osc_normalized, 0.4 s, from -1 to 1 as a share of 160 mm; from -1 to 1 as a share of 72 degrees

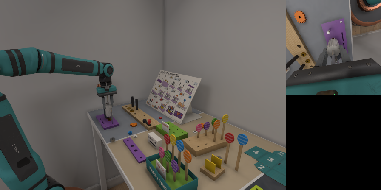R 509 71 915, 0 0 -100, -94 34 0, 37. Base. Camera -48 -721 1281, 71 63 -31, 66 -75 -4

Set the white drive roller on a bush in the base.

[-0.003, -0.001, -0.117, -0.003, -0.006, 0.000, 0.47, 0.000, 0.000, 0.000]
